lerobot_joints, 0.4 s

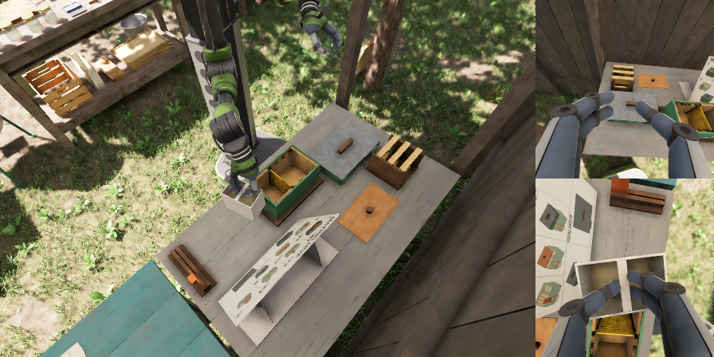R joints 51 6 103 18 -75 126, 392 -604 255, -9 -26 -96, -100 4 8, 6, tips 0 -12 144, 12 11 146, -12 11 146. L joints -30 -20 138 32 -61 83, 434 -11 407, 79 -22 -57, -26 -96 0, 29, tips 0 23 146, 12 -22 147, -12 -22 147. Torso joints 831. Base. Camera 751 -960 1090, -31 44 -84, 87 49 -6
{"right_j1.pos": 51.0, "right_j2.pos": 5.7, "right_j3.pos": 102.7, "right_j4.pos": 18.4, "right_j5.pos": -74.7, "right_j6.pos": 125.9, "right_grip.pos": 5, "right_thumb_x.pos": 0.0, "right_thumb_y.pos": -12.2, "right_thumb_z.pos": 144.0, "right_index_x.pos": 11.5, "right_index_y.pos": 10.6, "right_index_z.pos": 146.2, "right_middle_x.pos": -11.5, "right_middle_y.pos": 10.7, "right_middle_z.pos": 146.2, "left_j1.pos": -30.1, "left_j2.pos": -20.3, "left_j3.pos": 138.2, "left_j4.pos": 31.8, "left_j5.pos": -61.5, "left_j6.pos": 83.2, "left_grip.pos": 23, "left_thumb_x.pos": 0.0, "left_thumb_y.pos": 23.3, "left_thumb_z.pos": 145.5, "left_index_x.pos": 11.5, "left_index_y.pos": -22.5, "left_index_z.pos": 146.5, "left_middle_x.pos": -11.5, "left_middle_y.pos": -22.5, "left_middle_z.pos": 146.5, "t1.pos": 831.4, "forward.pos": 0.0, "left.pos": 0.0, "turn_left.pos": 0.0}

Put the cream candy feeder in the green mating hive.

{"right_j1.pos": 34.5, "right_j2.pos": -2.1, "right_j3.pos": 110.9, "right_j4.pos": 1.1, "right_j5.pos": -70.2, "right_j6.pos": 153.2, "right_grip.pos": 0, "right_thumb_x.pos": 0.0, "right_thumb_y.pos": 10.3, "right_thumb_z.pos": 131.5, "right_index_x.pos": 11.5, "right_index_y.pos": -9.4, "right_index_z.pos": 136.4, "right_middle_x.pos": -11.5, "right_middle_y.pos": -8.1, "right_middle_z.pos": 136.8, "left_j1.pos": -30.2, "left_j2.pos": -20.3, "left_j3.pos": 138.2, "left_j4.pos": 31.8, "left_j5.pos": -61.4, "left_j6.pos": 83.2, "left_grip.pos": 23, "left_thumb_x.pos": 0.0, "left_thumb_y.pos": 23.5, "left_thumb_z.pos": 145.6, "left_index_x.pos": 11.5, "left_index_y.pos": -22.9, "left_index_z.pos": 146.2, "left_middle_x.pos": -11.5, "left_middle_y.pos": -22.9, "left_middle_z.pos": 146.2, "t1.pos": 831.6, "forward.pos": 0.0, "left.pos": 0.0, "turn_left.pos": 0.0}
